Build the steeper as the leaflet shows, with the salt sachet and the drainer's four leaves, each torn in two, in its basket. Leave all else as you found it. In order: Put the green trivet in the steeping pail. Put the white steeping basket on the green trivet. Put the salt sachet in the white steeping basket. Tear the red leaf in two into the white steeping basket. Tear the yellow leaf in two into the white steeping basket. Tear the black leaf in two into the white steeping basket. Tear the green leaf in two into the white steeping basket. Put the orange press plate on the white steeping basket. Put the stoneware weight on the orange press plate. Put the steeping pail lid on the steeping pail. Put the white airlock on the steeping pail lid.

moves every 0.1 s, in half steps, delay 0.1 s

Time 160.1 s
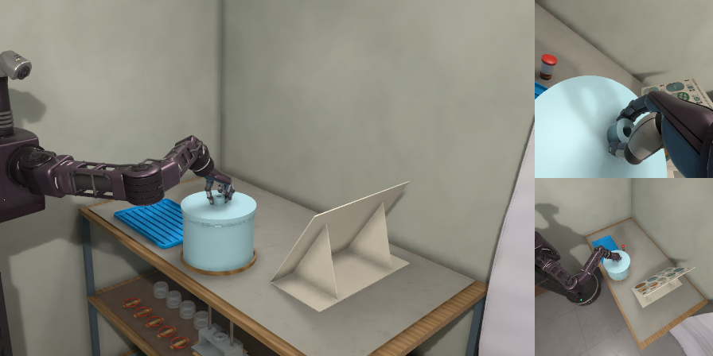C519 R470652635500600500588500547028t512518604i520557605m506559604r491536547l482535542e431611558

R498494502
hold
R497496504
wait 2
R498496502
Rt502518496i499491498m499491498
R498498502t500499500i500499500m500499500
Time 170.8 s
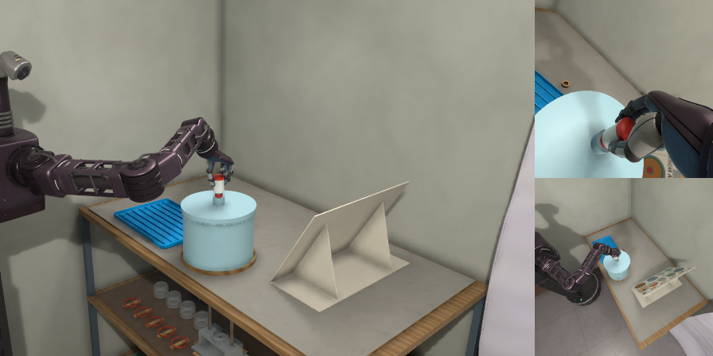C519 R470637635499600499573501568024t513519604i521555605m505557605r491536547l482535543e430608558

hold
R500500502
R500494502
R497492504
hold
hold
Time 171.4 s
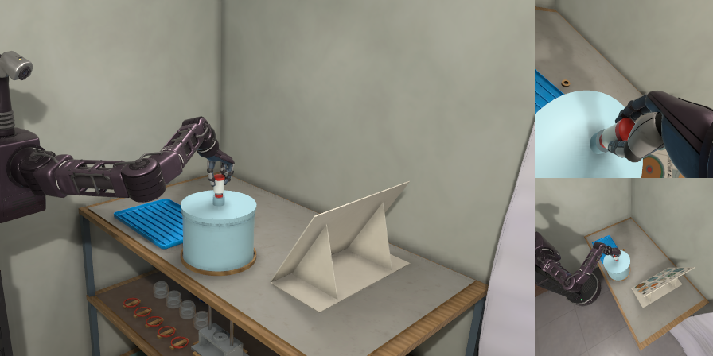C519 R470637635498600498573502568024t513519604i521554605m505557605r491536547l482535543e430608558

R498494502
Rt503528490i497488496m499487494
R498496502t501510498i499496499m500495499
Rt500499500i500501500m500501500
Rt500497500i501503500m500503500
Rt500496500i501505500m500505500
R498496500t500486499i501517500m500517499r500498502l500499503
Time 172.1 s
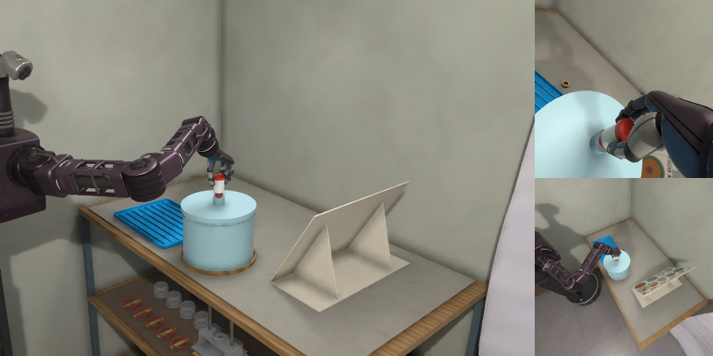C519 R470637635499600498573502568028t513517605i521557605m505559606r491536547l482535543e431608559

R498492500t500484499i499518500m500517499r500499503
R498476500t499489500m500512500r500498506l501498504
R496458499m500504500l500499502
R491434496503500496500r500500503
R480422488508500491500t500501500r500500502l500500501e491484484
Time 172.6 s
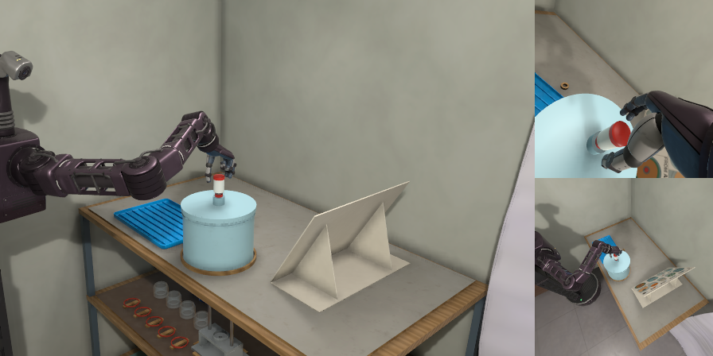C519 R470632635499600499573502568061t513502604i520575605m505576605r491534552l482533547e431606559

R457434471518500481500r500500502e477506446
R436456452527500471500l501500501e461534414
R426472444532500466500l500500501
R425476448532500466500l500500501
R437482458526500473500l500500501
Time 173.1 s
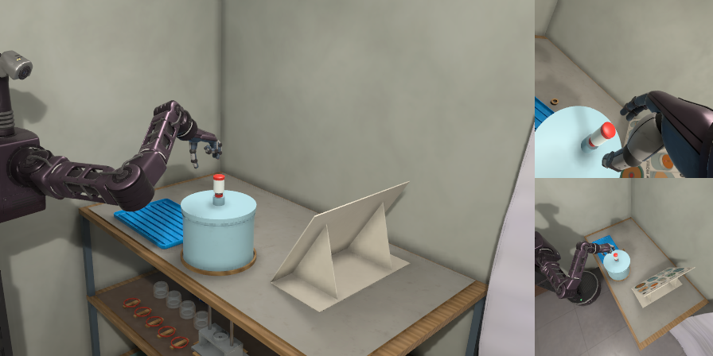C519 R459617627518597516571475566060t512503605i520576605m505576605r491534555l482533548e424611545

R453486470521500480500
R475494484513500488500l501500501
hold
hold
R499500504498498502500
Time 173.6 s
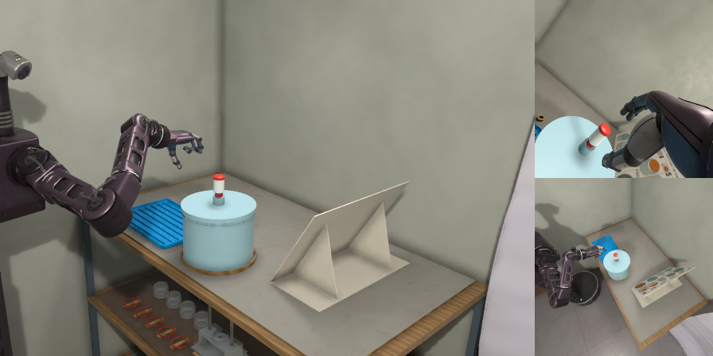C519 R450614620534589531565454560060t512503605i520576605m505576605r491534555l482533550e415619534

hold
hold
hold
hold
hold
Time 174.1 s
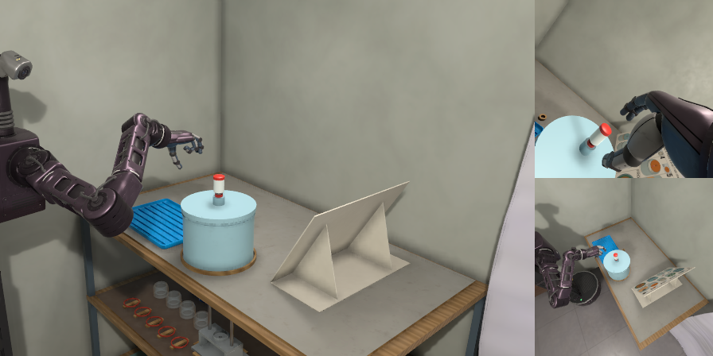C519 R450614620533589531565455561060t512503605i520576605m505576605r491534555l482533550e415619534

hold
hold
hold
hold
hold
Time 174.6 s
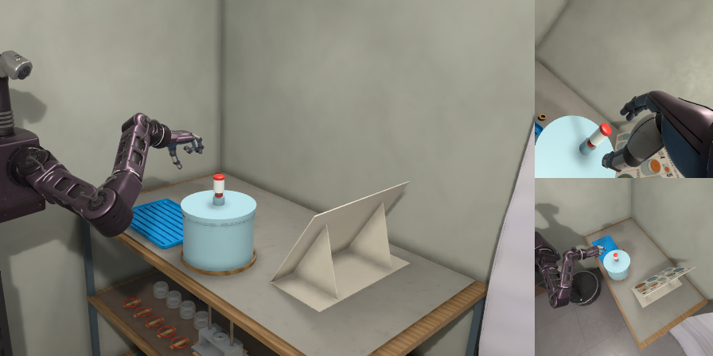C519 R450614620533589531565455561060t512503605i520576605m505576605r491534555l482533550e415619534

done
